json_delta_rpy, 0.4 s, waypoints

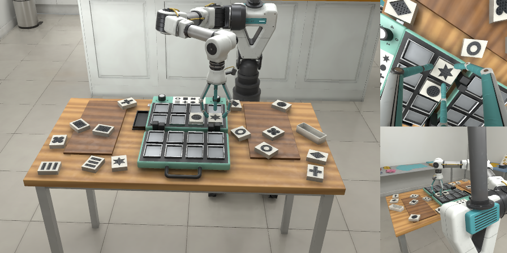R 703 -196 78, 2 0 -100, 100 1 2, 63, tips 0 -38 199, 33 19 199, -33 19 199. Base. Camera 2240 -232 976, -85 -4 -53, -5 100 0

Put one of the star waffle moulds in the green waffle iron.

{"arm": {"position": {"x": 7.5, "y": -0.2, "z": -6.4}, "rotation": {"roll": -0.1, "pitch": 0.8, "yaw": 0.0}, "grip": 0.28, "thumb": {"thumb_x": 0.0, "thumb_y": 6.9, "thumb_z": 0.0}, "index": {"index_x": -7.0, "index_y": -3.6, "index_z": 0.0}, "middle": {"middle_x": 7.2, "middle_y": -3.7, "middle_z": 0.1}}, "base": {"forward": 0.0, "left": -0.1, "turn_left": 0.0}}
